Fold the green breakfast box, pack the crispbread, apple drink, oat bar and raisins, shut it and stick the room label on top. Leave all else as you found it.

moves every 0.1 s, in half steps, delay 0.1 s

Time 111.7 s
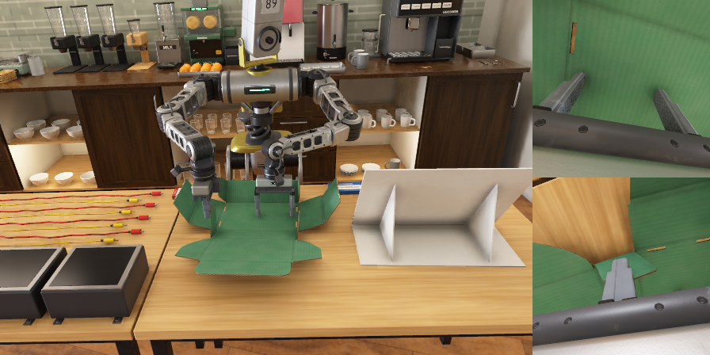C528 R449662498500600500506501600000e414605562 L497677522499598482400500506096e561619565

R550528481
R544540479
R532550481
R520554482
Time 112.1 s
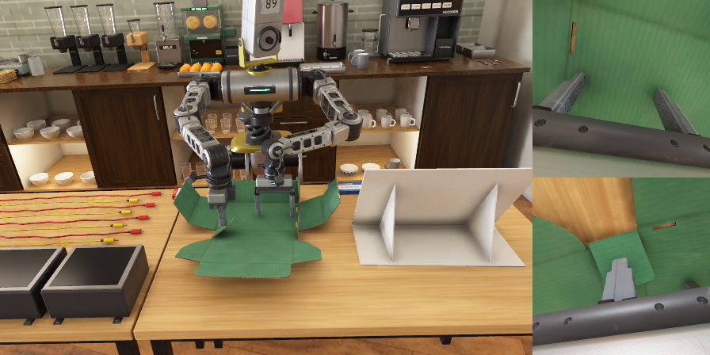C528 R460669495500600500506500600000e432608560 L497677522499598482400500506096e561619565

R508548488
R502540494
R500526496
R498510498
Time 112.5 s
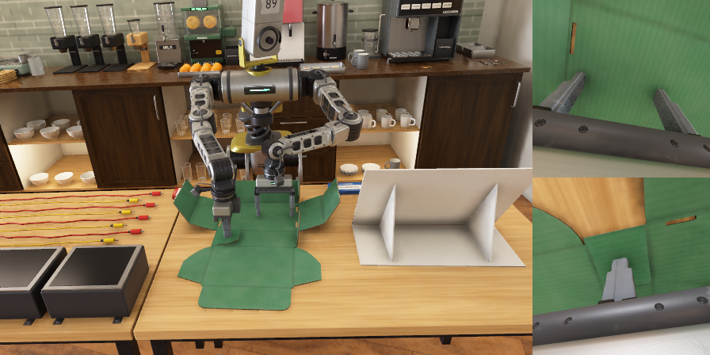C528 R461676493500600499506501600000e440611561 L497677522499598482400500506096e561619565

R492484500
R482456502
R464440507
R452446513
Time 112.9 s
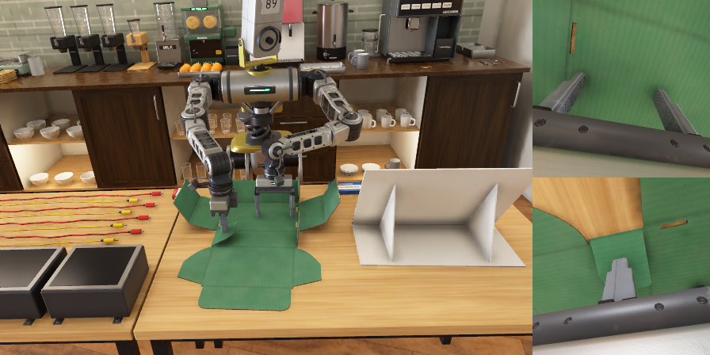C528 R458668494500600499506501600000e429608560 L497677522499598482400500506096e561620565

R444466511
R446478507
R466470505
R488454502
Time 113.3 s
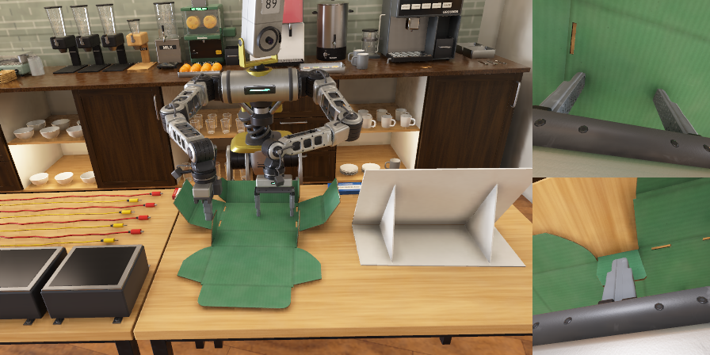C528 R447662497500600499506501600000e418605561 L497677522499598482400500506096e561620565

R504448504494500500500
R510458508486500502540
R514476506482500502540
R518494506484500500540
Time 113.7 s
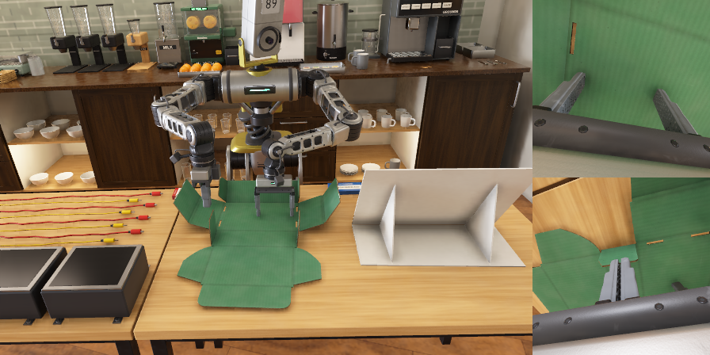C528 R449651499499600490506510599034e409600563 L497677522499598482400500506096e561620565

R512502502490500500540
R504504500498500500540
R500504496502500500524
hold
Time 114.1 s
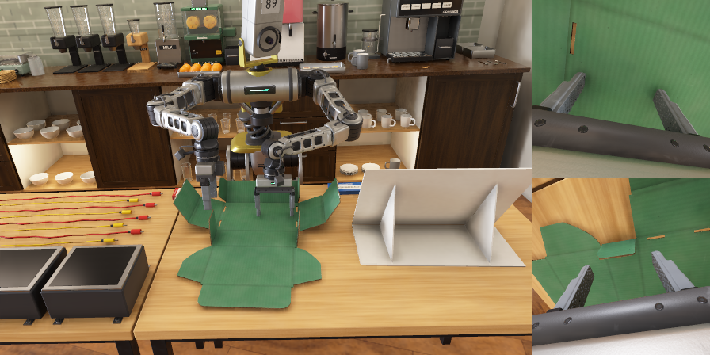C528 R450651500499599486506514599096e407600564 L497677522499598482400500506096e561619565

hold
hold
R496534480500502500500
R493566468500506500500
